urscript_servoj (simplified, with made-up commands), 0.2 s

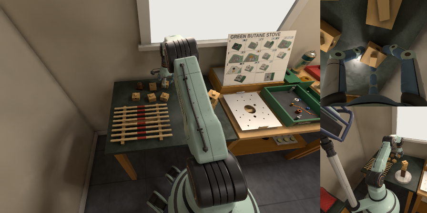R joints 44 54 61 8 58 15, 447 -451 29, 0 0 -100, 47 -88 0, 49, tips 0 -31 145, 29 15 146, -29 16 146. Torso joints 220. Base. Head -52 51. Camera 23 150 682, 39 -49 -78, -79 -62 0
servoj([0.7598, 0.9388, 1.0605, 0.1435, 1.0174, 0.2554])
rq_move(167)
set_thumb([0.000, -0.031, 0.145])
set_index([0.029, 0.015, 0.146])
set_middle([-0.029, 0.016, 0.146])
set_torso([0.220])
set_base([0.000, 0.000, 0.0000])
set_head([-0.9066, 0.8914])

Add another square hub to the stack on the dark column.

servoj([0.7769, 0.8515, 1.1702, 0.1482, 0.9974, 0.1587])
rq_move(194)
set_thumb([0.000, -0.029, 0.145])
set_index([0.023, 0.013, 0.144])
set_middle([-0.022, 0.013, 0.144])
set_base([0.000, 0.000, -0.0001])
